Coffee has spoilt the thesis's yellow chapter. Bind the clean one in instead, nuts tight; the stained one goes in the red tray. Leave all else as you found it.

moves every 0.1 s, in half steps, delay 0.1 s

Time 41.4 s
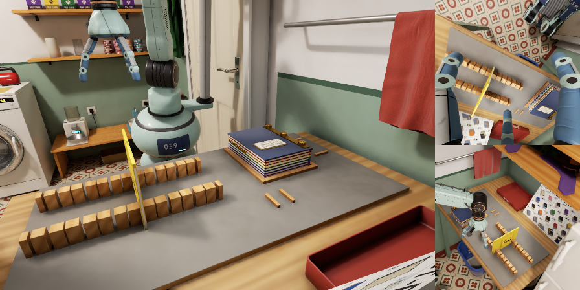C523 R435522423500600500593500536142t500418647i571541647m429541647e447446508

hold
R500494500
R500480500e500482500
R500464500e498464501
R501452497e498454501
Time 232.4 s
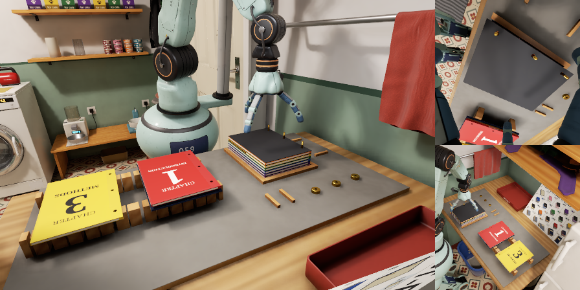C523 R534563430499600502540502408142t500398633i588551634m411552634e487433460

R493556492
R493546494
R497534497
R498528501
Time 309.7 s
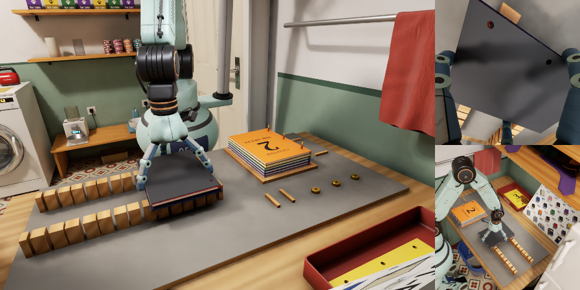C523 R470576389499600501540501408142t500412642i581545640m419545640e472441436

R500496500
R500488500500502500500
R500480500
R500474500i486496506
R500468500
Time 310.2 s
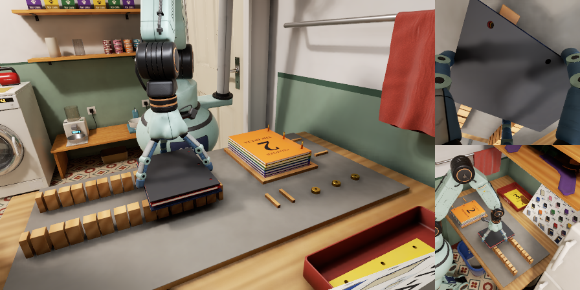C523 R470574389499600501539501408142t500412643i581544640m419544640e472440438

R500468500
R499480498
R500494500
Rm514496506
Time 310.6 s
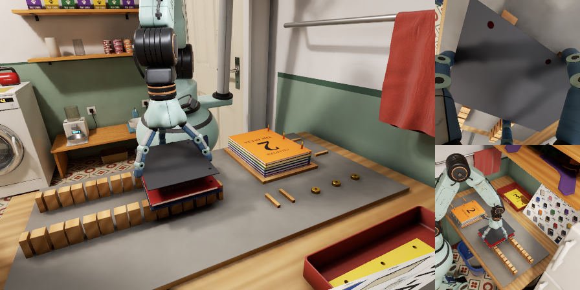C523 R470568389499600501539501408142t500412643i581544640m419544640e472437442

hold
Ri486497506
hold
R503500501
R517500510
R536500525
R558500539499498498500
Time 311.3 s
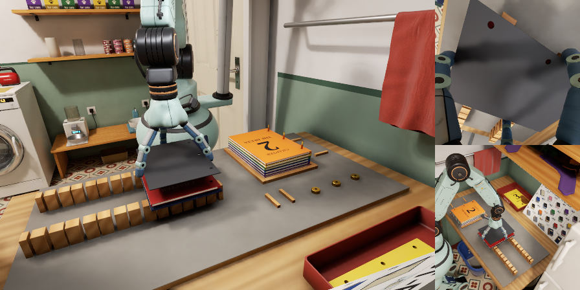C523 R472568390499600501539501408142t500412643i581545640m419544640e472437443

R577500553
R587498558
R591498561
R591500561
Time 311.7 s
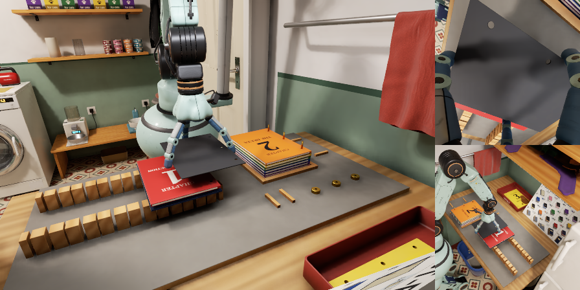C523 R487568400499600500540501408142t500412643i581545640m419544640e477435449

R591500561
R591500561m514497506
R589500562
R589500562502498499500t500503501
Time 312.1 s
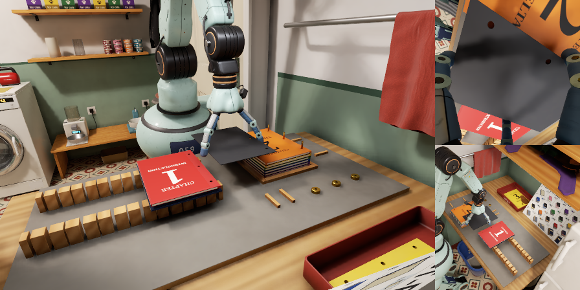C523 R507568413499600500540500408142t500412643i581545640m419544640e481434454

R587500558
R581500552
R567502545
R544508530i486497506
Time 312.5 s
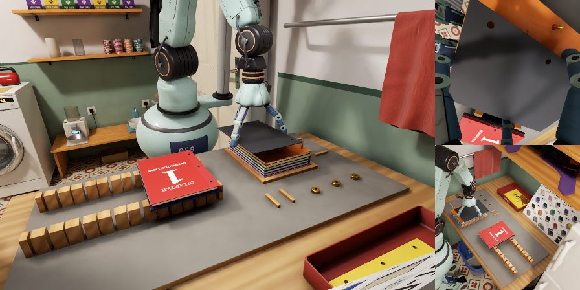C523 R526568425499600500541501409142t500412642i581545640m419545640e487434456

R526512518501500497500
R512510508
hold
hold
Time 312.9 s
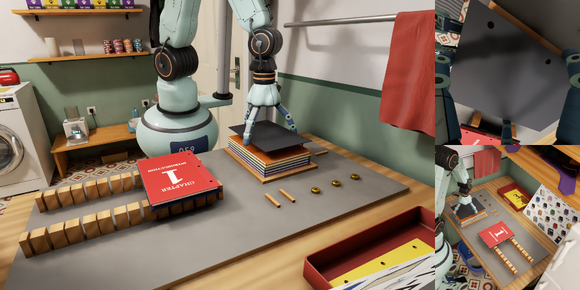C523 R532570429499600500541501409142t500412642i581545640m419545640e491435456

hold
R500502500
R500506500
R500508500
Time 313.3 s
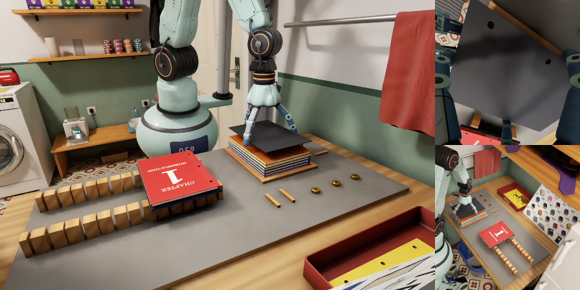C523 R532570429500600501541501409142t500412642i581545640m419545640e492436455

R500510500
R500510500
R499510498
R499510498
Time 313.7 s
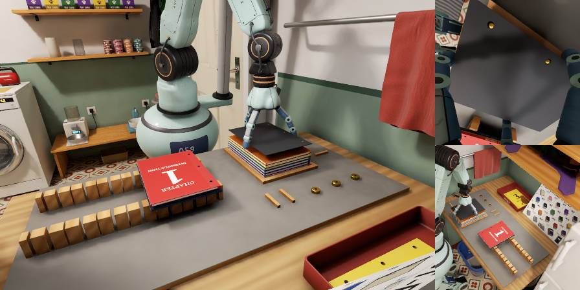C523 R532572429500600501541501409142t500412642i581545640m419545640e493436454

R500510500i486498506
R500510500
R500510500
R500510500m515497506
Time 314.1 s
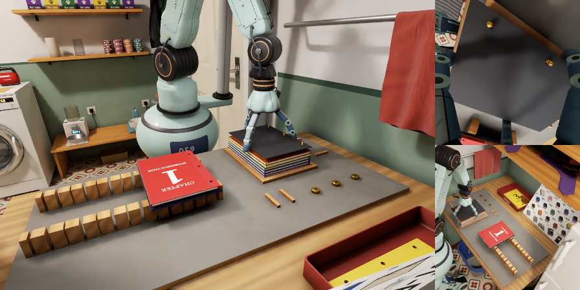C523 R532574429500600501541501409142t500412642i581546640m419545640e495437453

R500510500
R500508500
hold
hold
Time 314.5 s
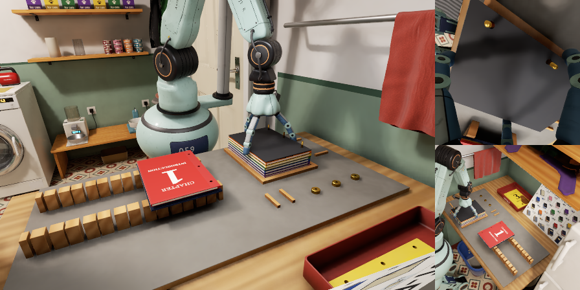C523 R532576429500600501541501409142t500412642i581546640m419545640e496438452

hold
Rt500501500i493498503m507499503
Rt500499500i500500501m500500501
Rt500498498i502501498m498501498
Rt500496497i503502497m497502497
Rt500489492i507505493m493505493
Rt500489493i507506493m492506493
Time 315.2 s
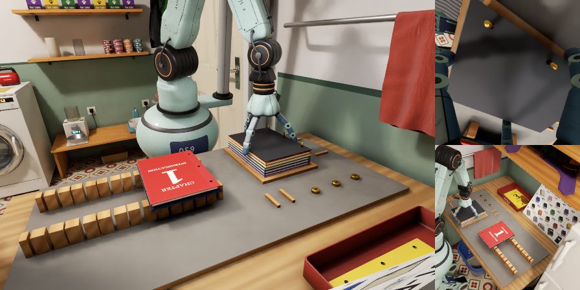C523 R532577429500600501541501409142t500410641i583547639m417546639e496438452

Rt500491495i504504496m496504496
Rt500496498i501501499
R500490500t500498499
R500474500
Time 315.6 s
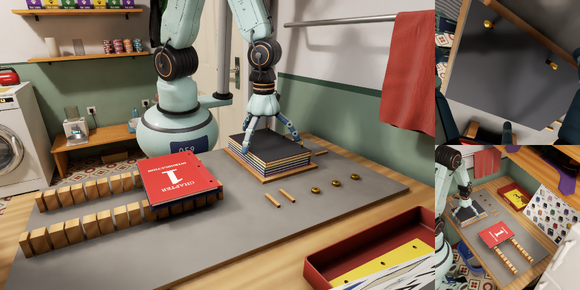C523 R532576429500600501541501409142t500399634i588551633m412551634e496438452

R495454498m499500500
R483436490m499500500
R463440476m500500501
R439466460m501500500
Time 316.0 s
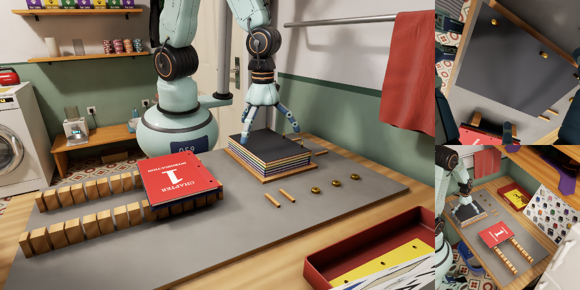C523 R531567428500600500541500409142t500398633i589551633m411551633e489434457

R421488447
R418496444501500502500
R416496445
R416496445501502502500
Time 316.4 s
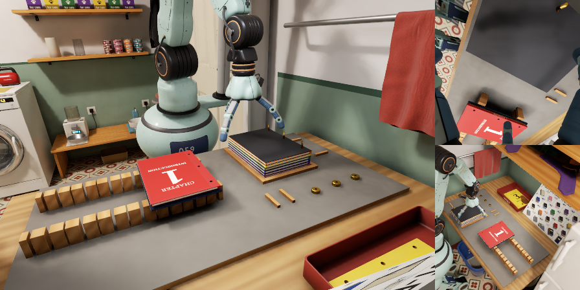C523 R515562418500600501541501409142t500398633i589551633m412551634e480432459

R419498446
R416498445
R415496443
R415496443
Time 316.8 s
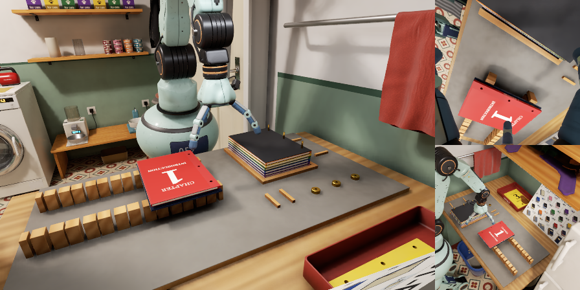C523 R497561407501600502540502408142t500398633i589551633m413551634e477432457

R419498446500500504500
R424498448
R433498455
R451500470501502502500
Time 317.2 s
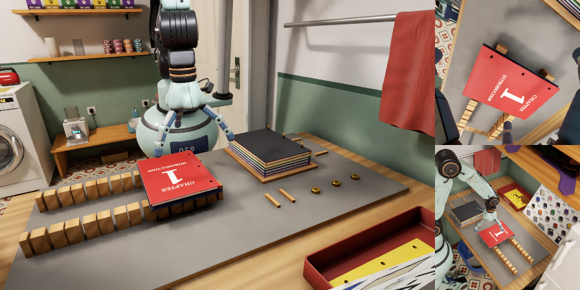C523 R480560395500600502540502408142t500398633i589551633m413551634e474433452

R471500481
R487500490
hold
hold
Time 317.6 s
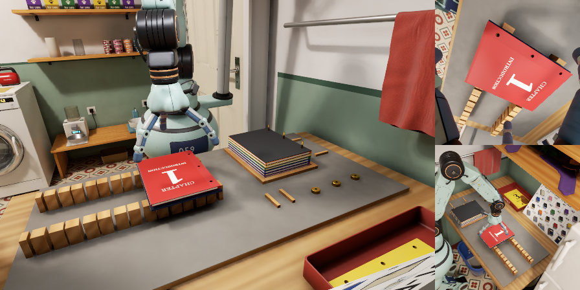C523 R472560391500600503539503408142t500398633i589551633m413551634e472434449

hold
R497518499
R494536496
R491546493
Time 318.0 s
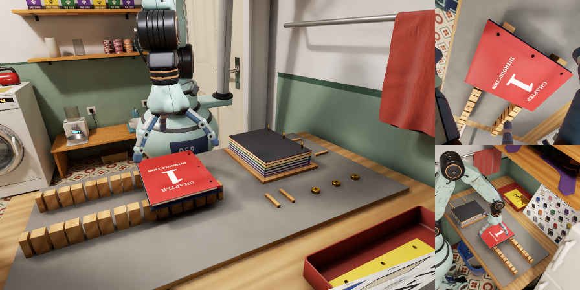C523 R472562391499600503539503408142t500398633i589551633m413551634e472435448

R490550491
R493542494
R497532499
R500526500
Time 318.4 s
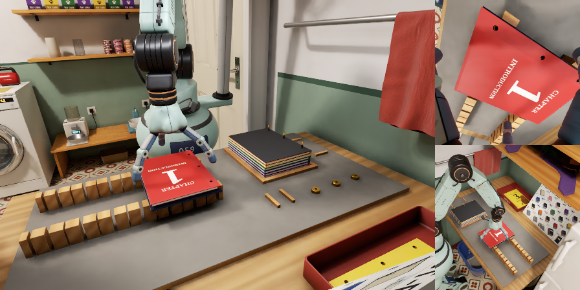C523 R470571389499600503539503408142t500398633i589551633m413551634e472439439

R500524500
R500514500
hold
hold
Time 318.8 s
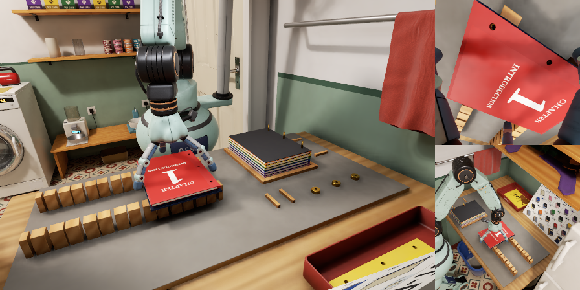C523 R470576389499600503539503408142t500398633i589551633m413551634e472441435

Rt500507506i494497505m506497505
Rt500513510i489494509m511494509
Rt500513509
Rt500513508i488493509m511493508
Rt500501499i495498502m504498502
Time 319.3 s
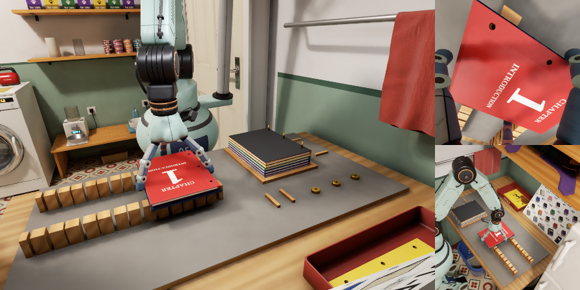C523 R470576389499600503539503408142t500409642i582547639m418548639e472441436

Rt500503500i489495505m510495505
Rt500508502i482490507m518490507
Rt500512504i478488509m522488509
hold
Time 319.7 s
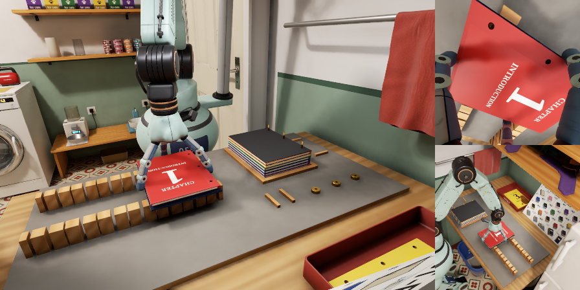C523 R470576389499600502539502408142t500414643i581544640m419545640e472441436

Ri478490508
Rm522490508
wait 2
R500496500500498500500
R500488500498498501500
R500478500
R500472500
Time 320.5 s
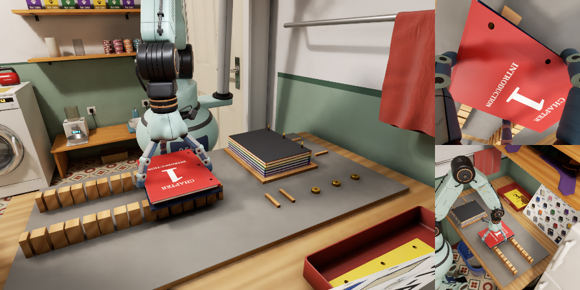C523 R470574389499600502540502408142t500414643i580544640m420544640e472440437

R500466500
R500466500i478492508m521492508
R499478498
hold
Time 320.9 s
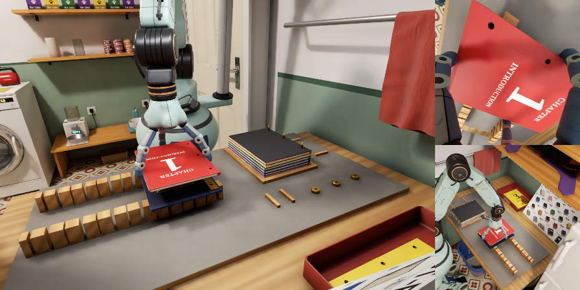C523 R470568389499600502540502408142t500414643i580544640m420544640e472437442

hold
hold
hold
R518498512
R538498526
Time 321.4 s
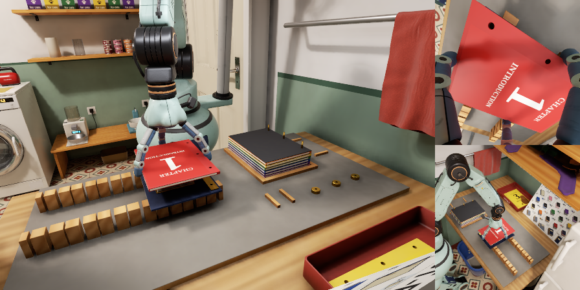C523 R470567389499600502540502408142t500414643i580544640m420544640e472437443

R558498539499500498500
R574500550
R585498557
R590498559
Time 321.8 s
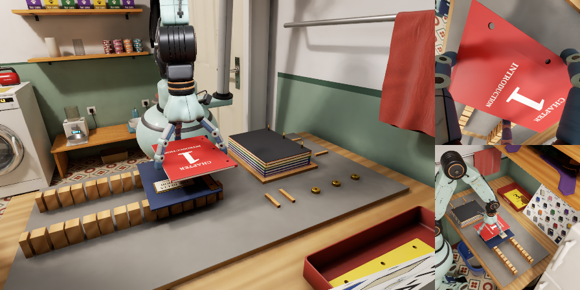C523 R482567397499600501540502408142t500414643i580544640m420544640e475435448

R591498561i478493508m522493508
R589500562
R590498559
R590498559
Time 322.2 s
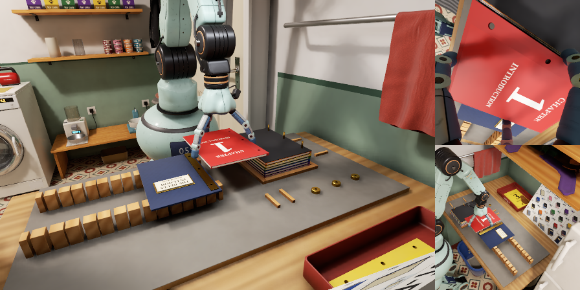C523 R502567410499600501540501408142t500414643i580544640m420544640e480433453

R591498561
R588500560
R579500553
R567500545
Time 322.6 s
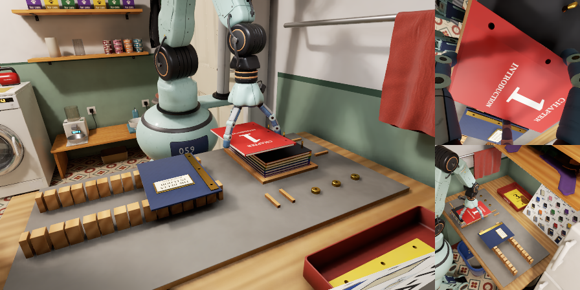C523 R521567422499600501540501408142t500414643i580544640m420544640e485434456

R547504531
R527510519
R513506510
R503502503
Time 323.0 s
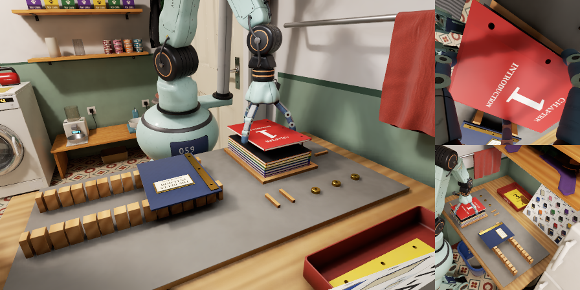C523 R532568429499600501540501408142t500414643i580544640m420544640e490435456

R500500500501498497500
hold
hold
hold
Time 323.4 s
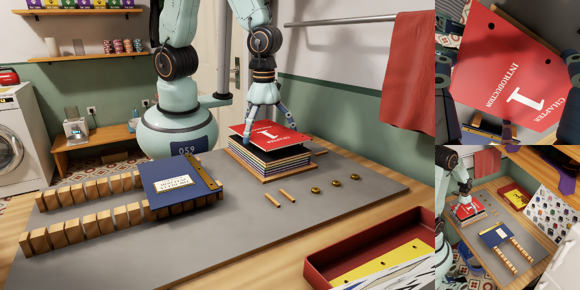C523 R532569430500600502540501409142t500414643i580544640m420544640e490435456

R500502500
R500508500
R500510500i477493508m523493508
R500508500
R500508500
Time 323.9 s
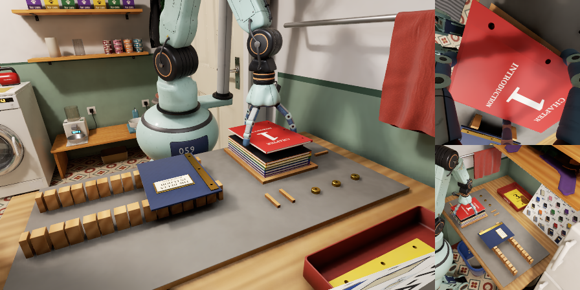C523 R532570430500600502540502409142t500414643i580544640m420544640e491436455

R500510500
R500510500
R500508500
R500508500
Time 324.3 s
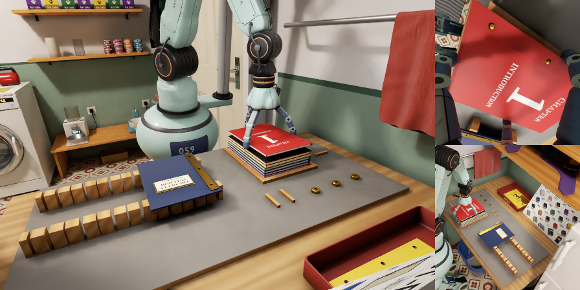C523 R532572429500600502540502409142t500415643i580544640m420545640e493436454

R500508500
R500510500
R500510500
R500498500500500500500
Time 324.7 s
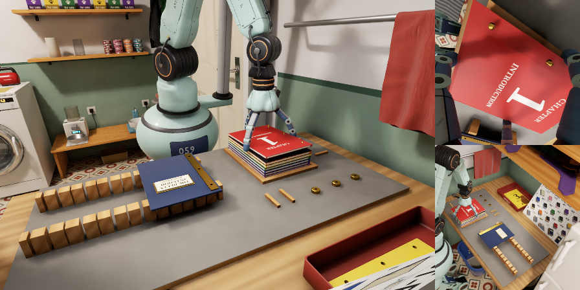C523 R532574429501600501540501409142t500415643i580545640m420545640e494437453

R500496500501500502500
Rt500508503i475493509m524492509
hold
hold
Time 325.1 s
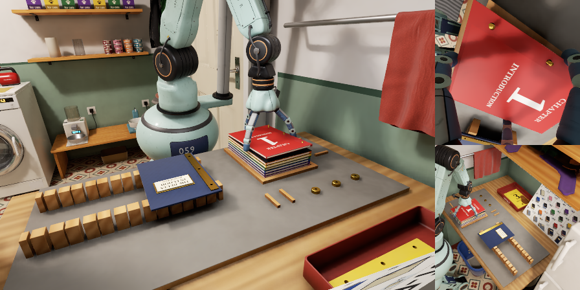C523 R532574430501600501541500409142t500415644i580545640m420545640e494437454

hold
Rt500506502i481493508m518493508
Rt500502501i493498504m507498504
R502502499501502502500t500499499i501500499m499500499
Rt500497498i502501498m498501498
R500500500501500502500t500495497i504502497m496502497
Rt500486491i508506494m492506494
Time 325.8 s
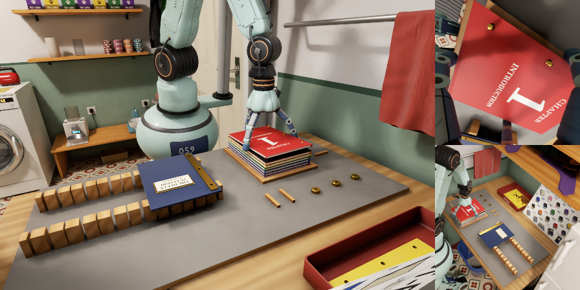C523 R533574429500600501540501408142t500413642i582546638m418546638e494437453

Ri505504496m495504496
hold
R500498500
R500482500i500501500
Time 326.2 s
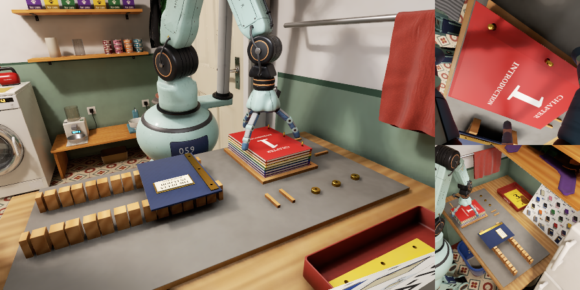C523 R532574430500600501540501408142t500400634i588550634m412550634e494437453

R497462497t500495496i505503497m495503497
R475452486
R450452470
R427468456503500501500i501501499
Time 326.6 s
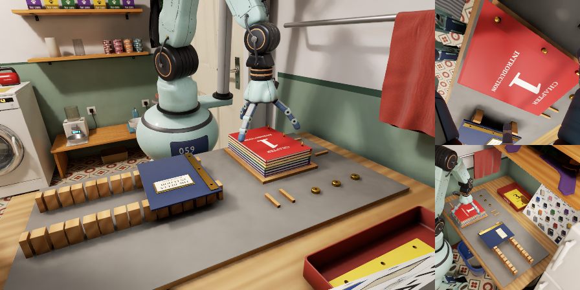C523 R529566427500600501540501408142t500395630i592553631m408553631e488434457

R414486446
R408494442
R406496442501500504500
R404496443
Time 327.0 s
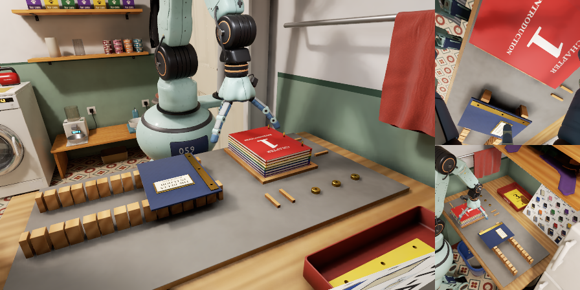C523 R510562416500600503540503408142t500394630i593553631m407553631e480432459

R406498442
R406496442
R407496444500502504500
R407496444
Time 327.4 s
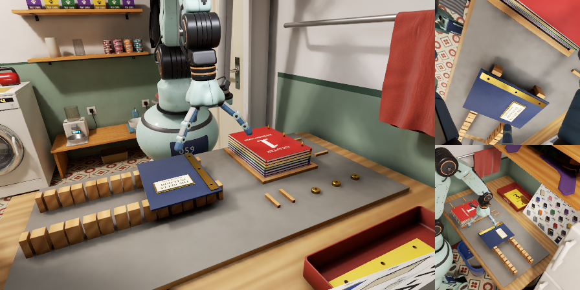C523 R490561404500600504540504408142t500394630i593553631m407553631e476432457

R414498446
R431498456501500502500
R452500472
R474500484
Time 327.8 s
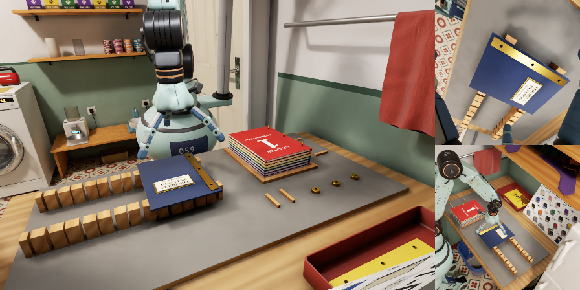C523 R473560395500600505539505408142t500394630i593553631m407553631e473433451

R490500495
hold
hold
R499522496
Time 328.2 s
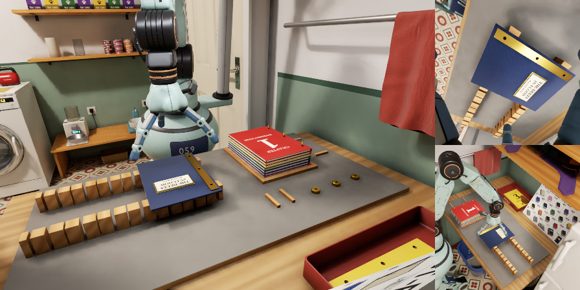C523 R471560394499600505539505408142t500394630i593553631m407553631e472434450

R495544493
R493562492
R491568493
R493556494
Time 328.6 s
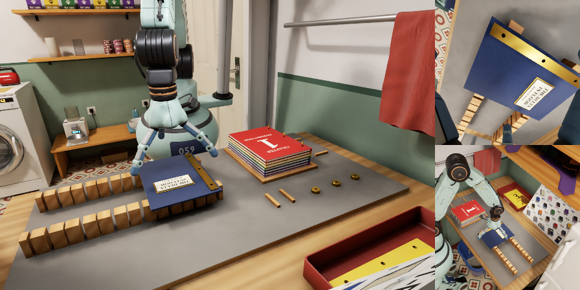C523 R470570392499600505539505408142t500394630i593553631m407553631e472437442

R497542497
R497532499
R500528500
R500516500
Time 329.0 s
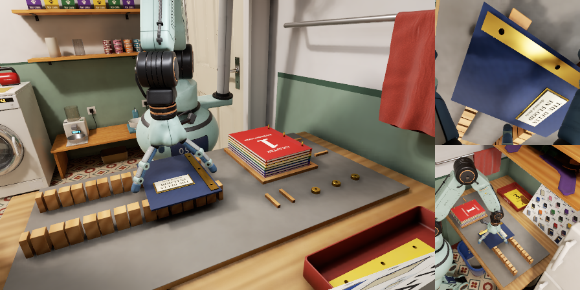C523 R469579392499600505539505408142t500394630i593553631m407553631e472442434

hold
hold
Rt500506505i494497504m505497503
Rt500512510i489494508m510494507
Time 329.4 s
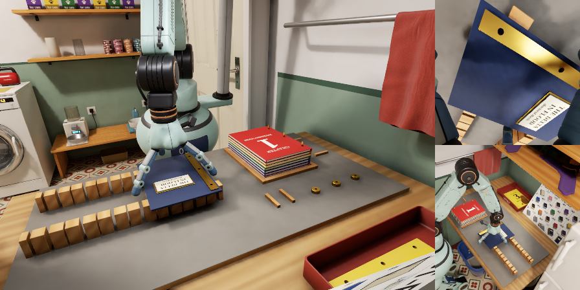C523 R469581392499600505539505408142t500394630i592553631m407553631e472443432

Rt500512509i489494508m510494507
Rt500511508i494497504m510495507
Rt500511507i503502498m498502498
R500502500501500502500t500509506i503502497
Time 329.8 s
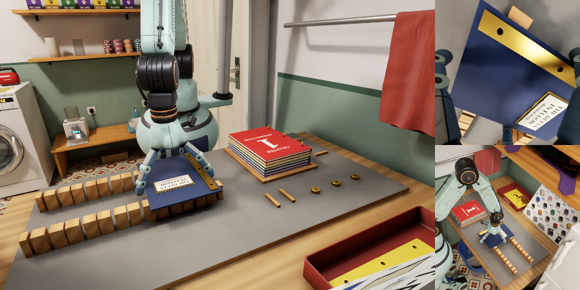C523 R469581392499600504539505408142t500408641i586549636m415548637e472443432

R501502502t500499499i492496505m507497504
Rt500505501i479488512m520489511
Rt500517504i465480515m535480514
Rt500528506i455475513m545475513
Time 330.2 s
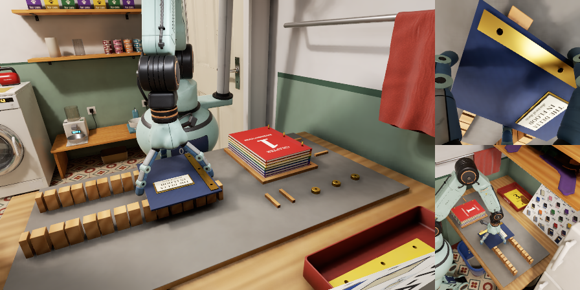C523 R469581392498600504539505408142t500415644i585547637m416546637e472443432

Ri455478512m545478512
Rt500519504i455480511
Ri456482511m545482511
Rm544482511
hold
Rm545483511
hold
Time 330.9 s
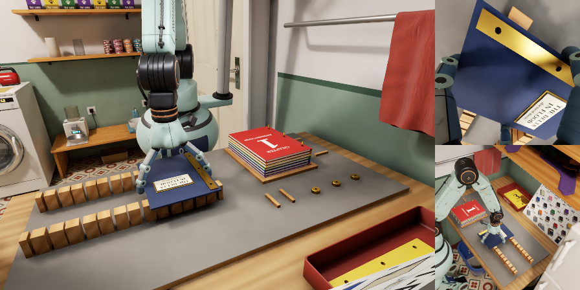C523 R469580392498600504539505408142t500422646i582542639m418541639e472443433

R500502500
R500496500499500498500
R500490500
R500480500
R500472500498500501500i456483511
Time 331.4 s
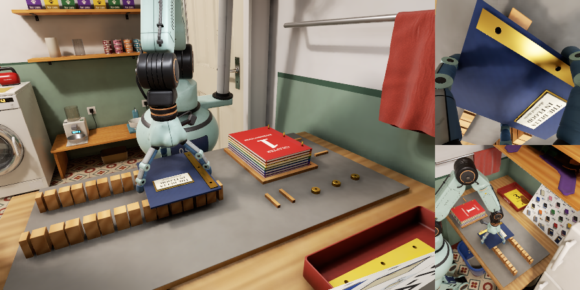C523 R469579392499600504539504408142t500422646i582542639m418541639e472442434

R499460498
R500452500
R500454500
R500464500
